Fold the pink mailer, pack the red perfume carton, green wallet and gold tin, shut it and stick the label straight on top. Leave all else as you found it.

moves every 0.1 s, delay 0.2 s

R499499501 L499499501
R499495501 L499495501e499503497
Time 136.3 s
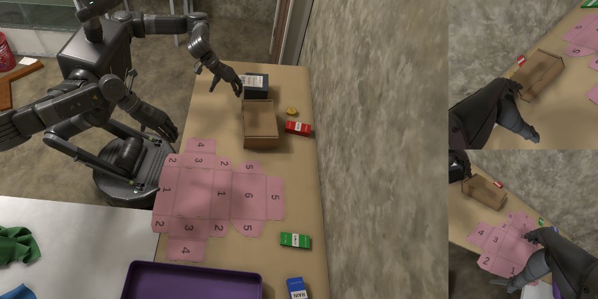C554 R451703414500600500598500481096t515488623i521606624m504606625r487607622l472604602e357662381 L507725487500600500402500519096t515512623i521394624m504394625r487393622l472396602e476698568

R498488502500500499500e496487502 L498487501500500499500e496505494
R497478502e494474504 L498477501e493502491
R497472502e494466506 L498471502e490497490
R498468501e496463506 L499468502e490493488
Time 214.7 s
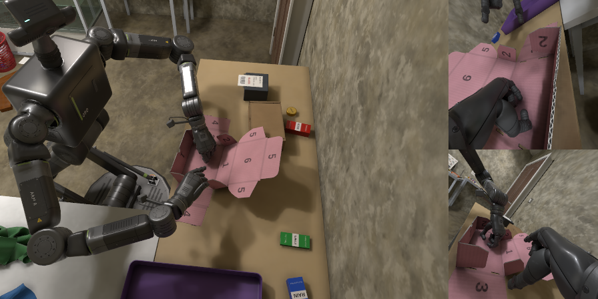C554 R484731382530580551542440568064t515492624i515598626m506543574r490540566l479539559e388708318 L485763429500600500454500589011t517472604i518435605m506456573r490459565l478460559e460704528

R499497505497518504500
R499498505497516503500
R499499506498515503500
R500499506498514503500
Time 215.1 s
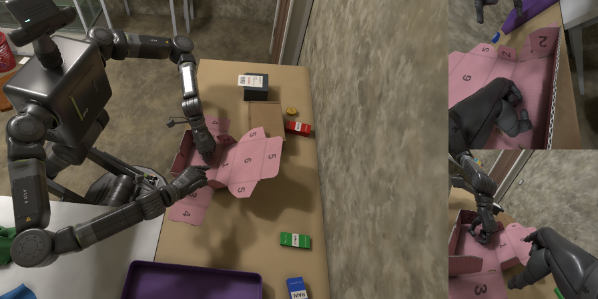C554 R484729382536586537562448559064t515492624i515598626m506543574r490540566l479539559e385698313 L485763429500600500454500589011t517472604i518435605m506456573r490459565l478460559e460704528

R500499506498515504500e501515505
R501499506497518504500
R501499506497520505500
R502498506498520505500
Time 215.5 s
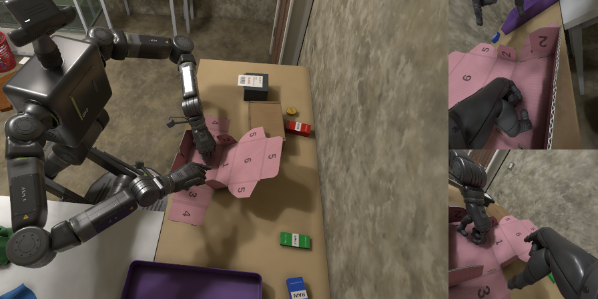C554 R484728384539588527574453547064t515492624i515598626m506543574r490540566l479539559e386695312 L485763429500600500454500589011t517472604i518435605m506456573r490459565l478460559e460704528

R502498506500518505500 L499505503
R502498506504516506500 L499492503
R502499506507513507500 L498483499
R502500507511510508500 L497483487t500502501m500500501r500501501l500501501
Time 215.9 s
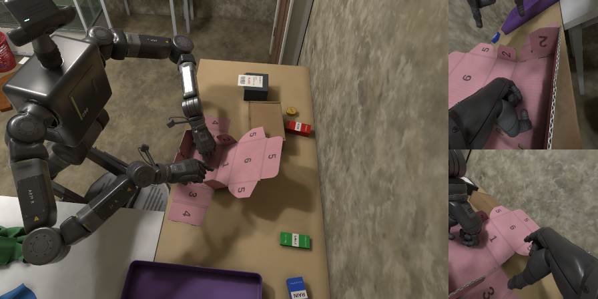C554 R484728386538591515587459527064t515492624i515598626m506543574r490540566l479539559e390704317 L485763430500600500454500589011t517472604i518434605m506456573r490459565l478460559e460704527

R502500508514509508500 L494491476
R501501507517508508500 L492498470m500500501r500500501l501500501
R502501507518507508500 L493500471
R502501507517507509500 L494503478
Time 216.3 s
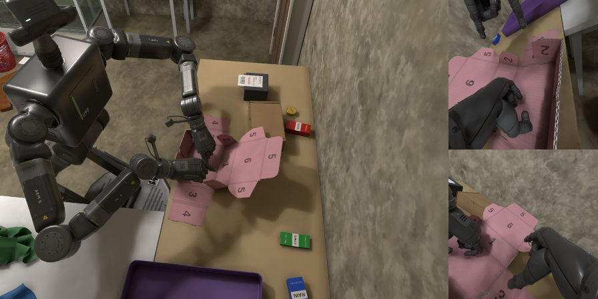C554 R485728389532592520593465510064t515492624i515598626m506543574r490540566l479539559e394708320 L484759427499600501454498589016t517475606i517431608m506456573r490460565l478461559e461703524

R502500508517507509500 L496506485
R501501509517507509500 L498510494
R502501509518507508500 L499512499
R502501508517507508500e501506503 L499514501
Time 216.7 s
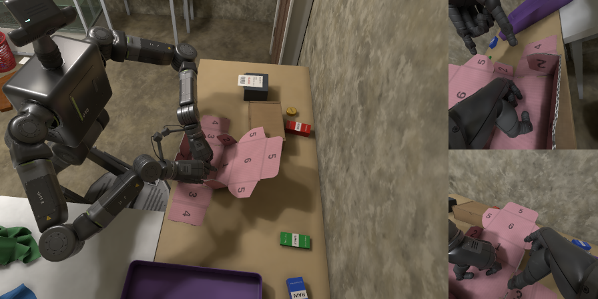C554 R486729392525589539597476493064t515492624i515598626m506543574r490540566l479539559e394711322 L482759416499600502454498589016t517475606i517431608m506456574r490459566l479461560e463705515

R502501508517507508500 L499512501
R502501508517507509500 L498511502
R502502507516506508500
R502502504510504505500 Li499498502
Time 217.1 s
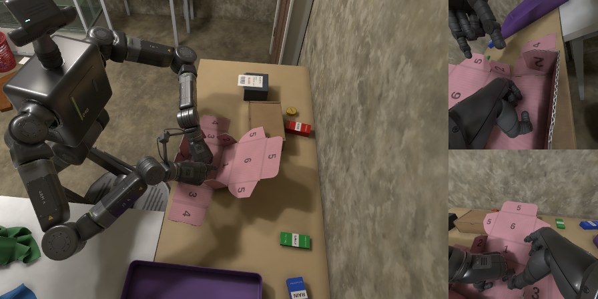C554 R487729396519578560597493478064t515492624i515598626m506543574r490540566l479539559e395713323 L482763415500600501454499589016t517475606i517432606m506456574r490459566l479461560e463707514

Li499498503
Lt500501502
hold
Li499497503
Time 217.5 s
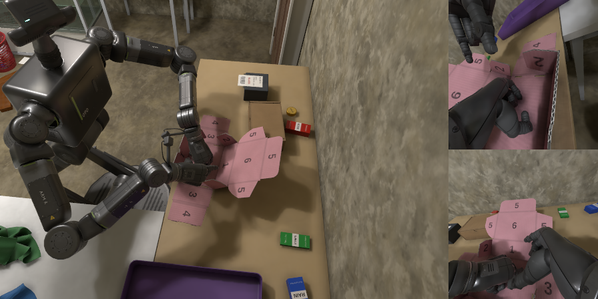C554 R487729399518570570596504472064t515492624i515598626m506543574r490540566l479539559e395716325 L482763415500600500454500589016t517475605i517432606m506456574r490459566l479461560e463707514

Rt500498500i500505498m500500502 Lt500501502i499497504
Rt500490497i502514494m499507517r500500506l500499503
Rt499482491i504522489m497534537r498513533l500500519 Li499496504
Rt502477486i505527484m497564536r495554548l496527543 Lt500501502
Rt500481486m498575515r496585530l490568534 L498511502i499495504
Rt500489490i502510491m501551498r498570507l491580505
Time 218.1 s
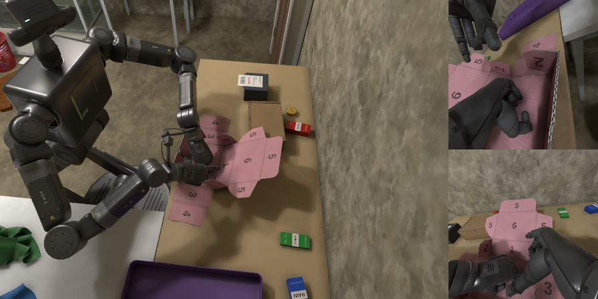C554 R487729399518570569596503472083t515483621i517610622m505552595r490540578l479538566e395716325 L482763415500600500454500589015t517475606i517432607m506456574r490459566l479461560e463707514

Ri501505496r503535492
Ri501502497m501510495r502515492l500521485 Li499494505
Rl500508491
R504512499l500505494 Lt501501503
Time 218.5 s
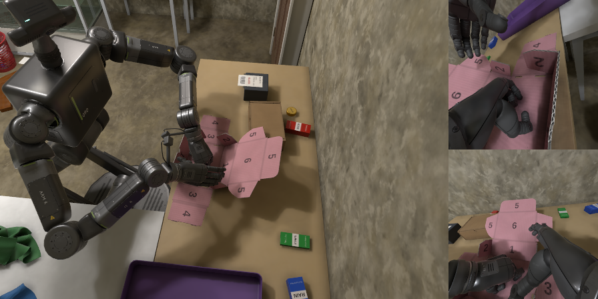C554 R487729399518570569596503472096t515464607i521629608m504625611r486623609l469617593e395716325 L482763415500600500454500589015t517475606i517432607m506456574r490459566l479461560e463707514

R508528498 Li498493505
R507537498
R502533499500499500500 Li498492505
R496523501
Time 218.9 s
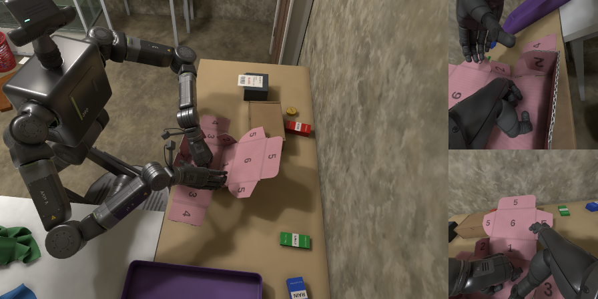C554 R489736398518570569596503472096t515464606i521629607m504631608r487631604l469625583e394718326 L482762415500600500454500589015t517475607i517432607m506456574r490459566l479461560e463707514

R493512504
R492505505 Li498491505
R492503505
R490502504 Lt500502502
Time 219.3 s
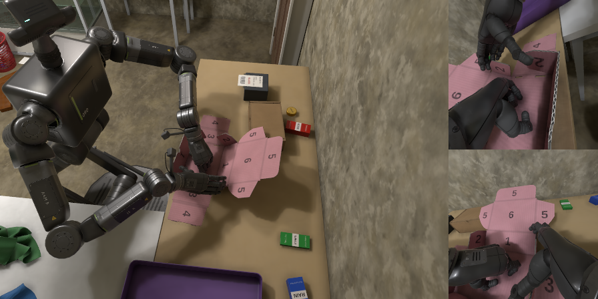C554 R487744399517570570596503473096t515464606i521629607m504631608r487631604l469625583e391722327 L482762415500600500454500589015t517475607i517432607m506456574r490459566l479461560e463707514

R487500505m499499501 Li498490504
R486499505r501498501 Lt501502501
R485499505501500502500m498498502
R485501504501500501500m497497502r501497502 Li498490505
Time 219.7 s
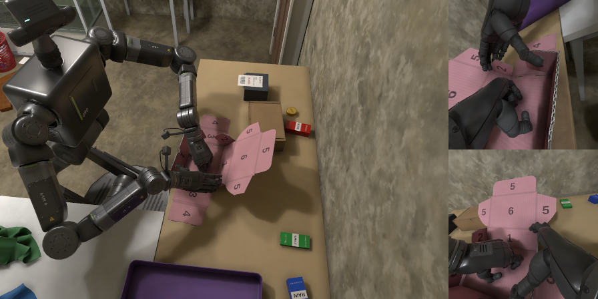C554 R483744401518570569596503473096t515464606i521629607m506632607r487633603l469625583e389723327 L482762415500600500454500589015t517475607i517432607m506456574r490459566l479461560e463707515

R485503505e490500496 Lt501503502
R485505505500500499500m496497501 Li498489505
R486507505500500499500m495497501r502496503
R488508504500500498500
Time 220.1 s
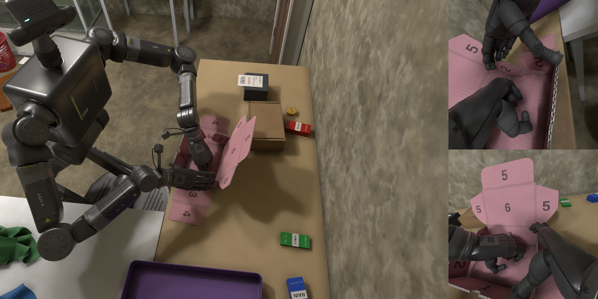C554 R477744403519570569596502472096t515464606i521629607m506631608r487633603l469625583e385723326 L482763415500600500454500589015t517475606i517432607m506456574r490459566l479461560e463707515

R490509504m495499501r502495504
R494508503500499500500m494499501 Li498488506
Rm494500500r502494504
Rr503493504 Lt501504502
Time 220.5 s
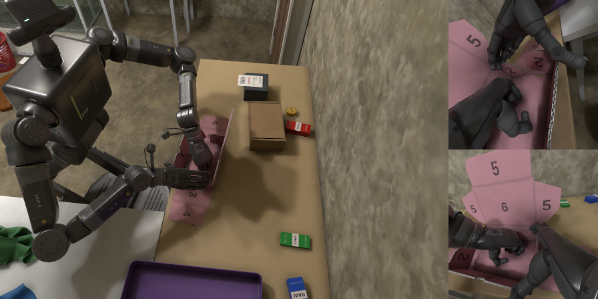C554 R472746404522570568596497472096t515464606i521629607m506629609r487633603l469625583e380725326 L482763415500600500454500589015t517475606i517432607m506456574r490459566l479461560e463707515

Rm493500500r503493505
Rm493501499 Li498487506
Rt500503504i500497504m496497503r502492506l501497504
R502505500t500509508i500491508m498492507r502488510l502493508
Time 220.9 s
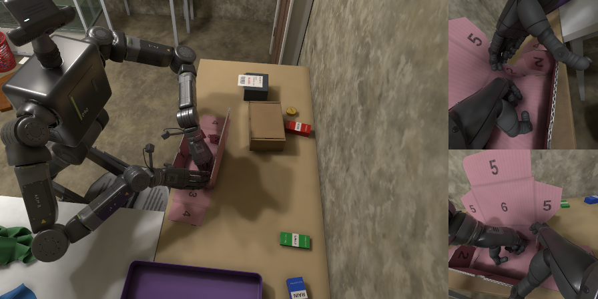C554 R472746404523570568596496472096t515464606i521629607m505629609r486633603l469625583e379726326 L482763415500600500454500589016t517475606i517432607m506456574r490459566l479461560e463707515

R503505500502500502500t500512509i500489509m498489509r502486511l502491510
R504505499t500511507i500487509m498488509r502486510l502490510
R504505500t499508505i500488508m497487509r502484510l501489509 Li498486506
R504506499t498504503i500489507m496486508r502484510l500489508
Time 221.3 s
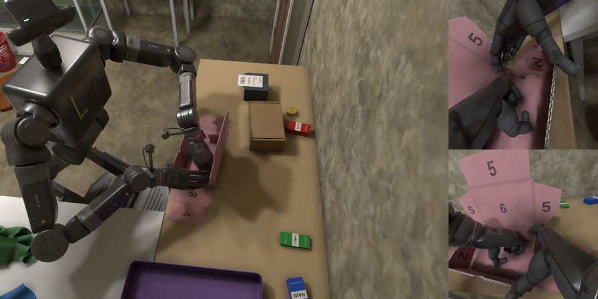C554 R473746403524570568596495472096t516471613i521622614m507624614r486628608l471619591e379726326 L482762415500600500454500589016t517475606i517432607m506456574r490459566l479461560e463707515

R503506500t498496497i500496503m495496501r502488507l500497502
R503507500t498497497i500502498
R503507500501499503500t498499499i500502498m495497500l500502499 Li497486506
R505506499t499507503i500497500m494494502r504489505l500497503
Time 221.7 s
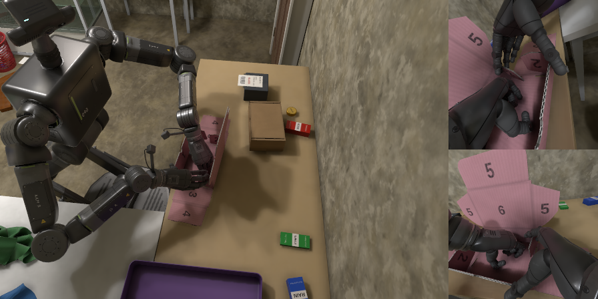C554 R474745403524569568596495471096t517473615i521609622m510616620r484619616l472607600e380725326 L482762415500600500454500589016t517475606i517431607m506456574r490459566l479461560e462707515

R506506498501499502500t499508504i499496502r504490505
R506506498t499507503m494495502
R505507498t499507503i499497502m494495502r504492503l500498501
R506507498t499507503i499496502m494495502r504492502l500498501
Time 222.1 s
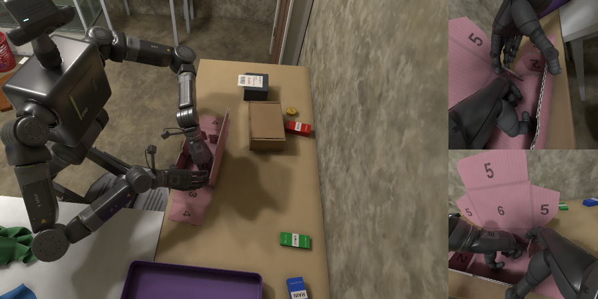C554 R475745402525570567596494471096t516479618i521607622m510612622r484613619l472605602e380725326 L481762415500600500454500589017t517476607i517431607m506456574r490459566l479461560e462707515

R506507498t500508503i499495502m494495502r504492502l500498501
Rt500510503i499492503m494492503r504490502l500497502 Li497486506
Rt500511503i499493502m494492502r504490502l500496502 Lt500503501
Rt500512503i499492502m494492502r504491501l501496502
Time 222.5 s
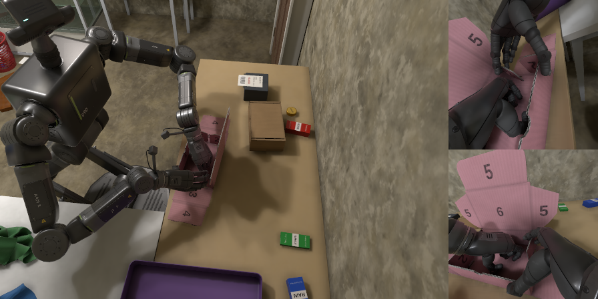C554 R476745401525570567596493472096t516487621i521601625m510607624r484608620l472603603e381725326 L481762415500600500454500589017t517476607i517431607m506456574r490459566l479461560e462707515

Rt499513503r504491501l501497502
R502501499500500500500t500515503i500496501m494492501r503491501
Rt500516503i500497500
hold
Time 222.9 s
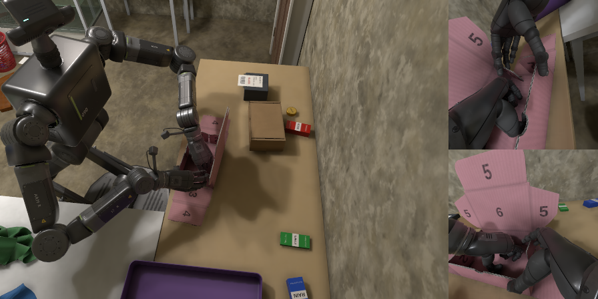C554 R476745401525570567596493472094t516489622i520593628m510604625r485603620l472598605e381725326 L481762415500600500454501589017t517476606i517431607m506456574r490459566l479461560e462707515

R503502500i500498500m495492501l500499501 Lt500502500
Rt500516503r503495501
R502501499500500500500 Lt500501500
R502501499
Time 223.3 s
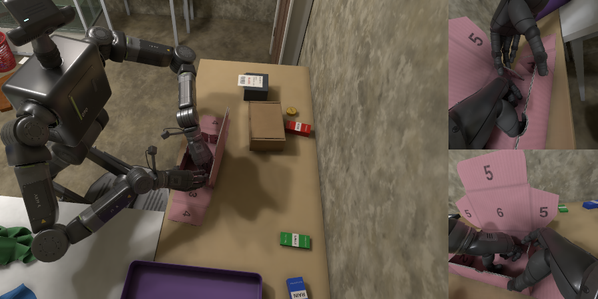C554 R476744401525570567596492472091t516490623i520590628m509603625r484601621l472598606e381725325 L481762415500600500454501589017t517476606i517431607m506456574r490459566l479461560e462707515

Rt500519504i500495499m496487500r504494501l499500500 Lt499500499
Rt500521505i500494499r504490501l500496502
Rt500521504i500496498m498489500r503491501 Lt500499500
Rt500517503i500502499m498495500r503494501l500501500
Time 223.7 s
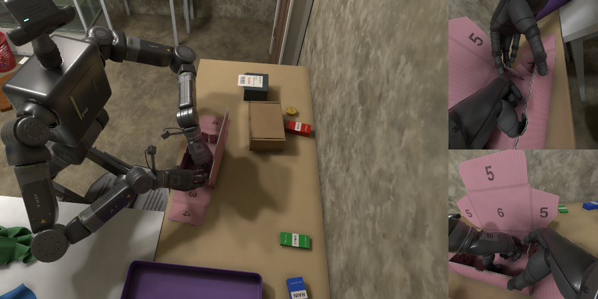C554 R476744401526570567596491473086t516491624i520585628m508598625r484599621l472594607e380724325 L481762415500600499454501589018t517477606i517431607m506456574r490459566l479461560e462708515

Rt500505501i501514499m498504500r502505500l500508497 Li498487506
Rt500494498i501521498m498512499r501513499l500509496 Lt500499501i498488506
Rt500492497i501518497m498513499r501514499l499512494
Rt501492497i500512497m497511498r502513498
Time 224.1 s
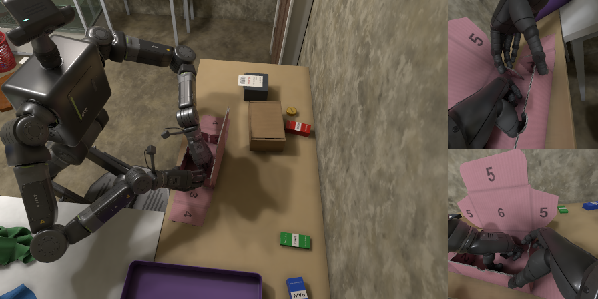C554 R476744401526570567596491473087t515493624i521592626m508597625r486595622l473595607e380724325 L482762415501600499454501589018t517476606i517429607m506456574r490459566l479461560e462708515

Rt501494498m495506499r503510498 Li498489506
Rm494503500r504508498
Rm493500501r504507498 Li498490506
Rm492497501r505506498
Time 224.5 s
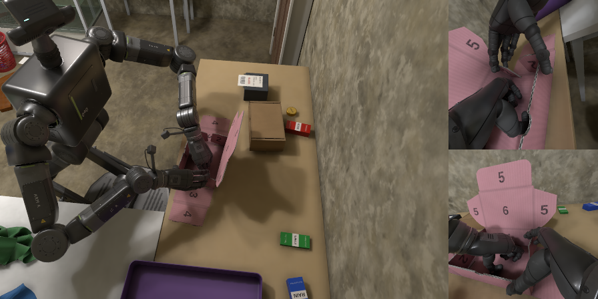C554 R476744401526570566596490472096t515484621i522608623m510613623r485608621l471606601e380725325 L482762415500600499454501589017t517475606i517429608m506456574r490459566l479461560e462708515

Rt500501500m491495501
Rm490494501r505503499l500501499 Li498491506
Rt500502501m490493502r506503499
Rt500502501m489492502r506502499 Lt500499500
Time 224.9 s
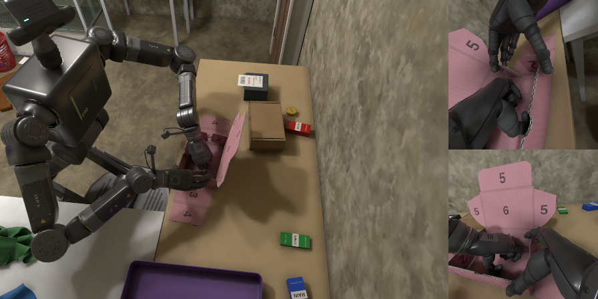C554 R476744401527570566596490472096t515483621i521608623m510614623r485611620l472606601e380725325 L482762415500600499454501589017t517476607i517429608m506456574r490459566l479461560e462707515

Rt500503501i500499501m492495501r504497501l500499501 Li498491506
Rt500508502i500496501m494495501r503494501l500499501
Rt500508502m495496500r503494501 Li498491506
Rm495498500
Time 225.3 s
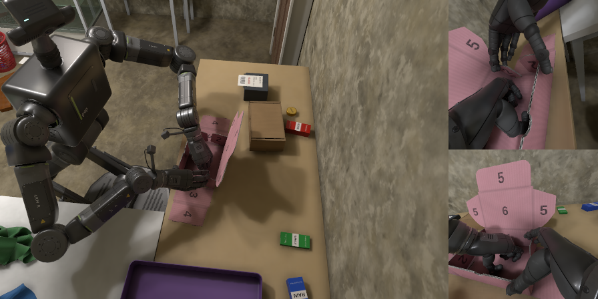C554 R476744401527570566595490472096t516485622i521608623m509611623r485610620l472603603e380725325 L482762415501600499454501589017t517475606i517430608m506456574r490459566l479461560e462707515

Rr503495501 Li498491506
Rt499501500 Li498492506
R502505500t499500501i500500501m496499501r503494501l500499501
R503511500502500504500t499505502i500495502m496494502r503489501l500495503
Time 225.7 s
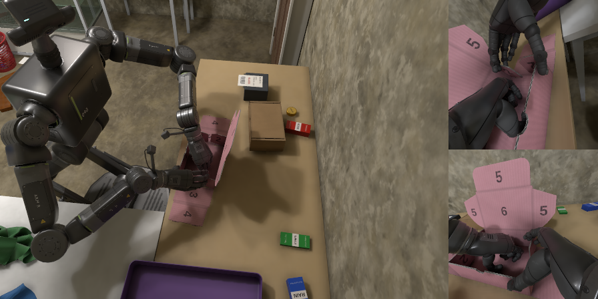C554 R476744401527570566595490472096t516490623i521604624m509607624r485607620l472602604e380725325 L482762415501600499454501589016t517475606i517430608m506456574r490459566l479461560e462707515

R503517501503500506500t500505502r503489501l500494503
R503517500503500506500l500496502 Lt500501499
Rt499505501m494500500 Lt500501500
Rt498505501r502496501
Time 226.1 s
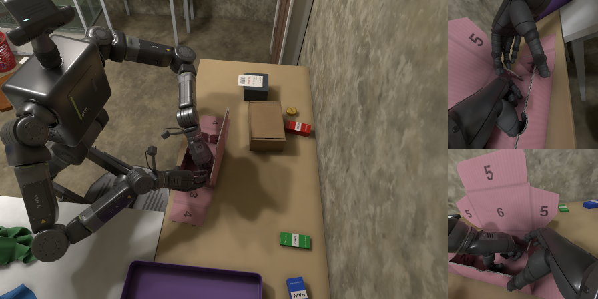C554 R476745401525569568596492472096t516489623i522599626m510601625r486600620l472596606e380725326 L482762415501600499454501589016t517475606i517430608m506456574r490459566l479461560e462707515

Ri499500499 L498513501503500502500
hold
hold
Ri499501500 Li498493506
